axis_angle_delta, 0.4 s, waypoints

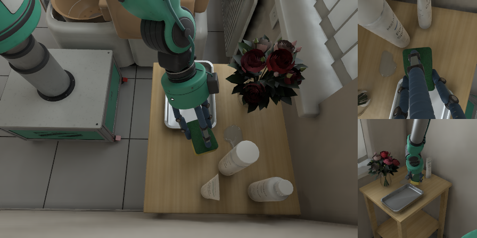R 716 -409 83, 30 -40 -87, -59 -79 16, 59. Camera 646 -593 655, 1 37 -93, 100 1 2

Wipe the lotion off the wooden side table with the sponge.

position: 0.0 0.1 0.1; rotation: 0.33 -0.30 0.90 1.1; gripper: 5.6
